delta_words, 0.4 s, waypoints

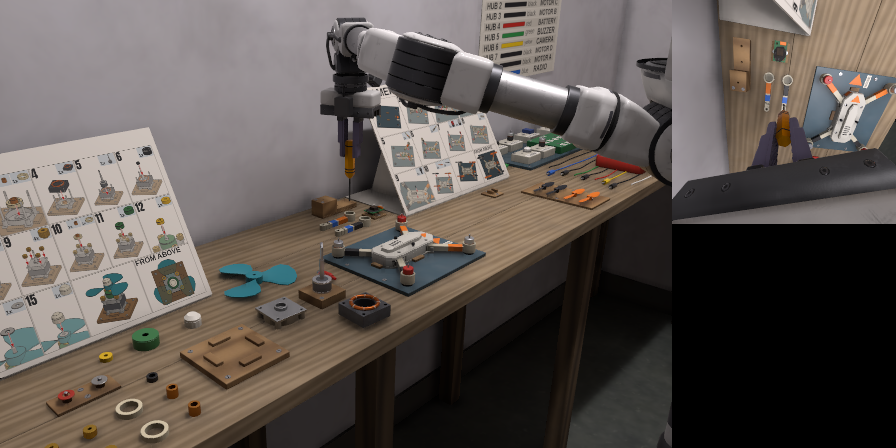R 27 332 1263, 0 100 -1, 91 0 -41, 17. Base. Camera 504, 0 36 93, 100 0 0

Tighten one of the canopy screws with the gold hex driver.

R right 19 near 30 ccw 36 close 9 B500500500
